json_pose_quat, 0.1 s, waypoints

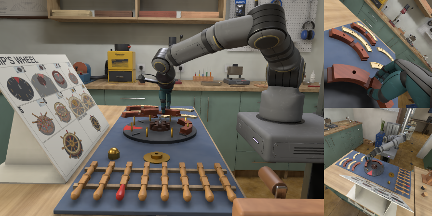R 451 -95 65, 2 -1 -100, -20 -98 1, 19, tips 13 23 104, 18 54 105, 3 55 105. Base. Camera 450 808 268, 1 -98 -21, -100 -2 1
{"arm": {"position": [0.451, -0.095, 0.065], "rotation": [0.007, 0.995, -0.098, 0.009], "gripper": 0.019, "thumb": [0.013, 0.023, 0.104], "index": [0.018, 0.054, 0.105], "middle": [0.003, 0.055, 0.105]}, "base": [0.000, 0.000, 0.000]}

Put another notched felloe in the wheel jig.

{"arm": {"position": [0.452, -0.096, 0.060], "rotation": [0.008, 0.995, -0.098, 0.003], "gripper": 0.005, "thumb": [0.014, 0.034, 0.101], "index": [0.017, 0.046, 0.103], "middle": [0.003, 0.051, 0.104]}, "base": [0.000, -0.001, 0.001]}
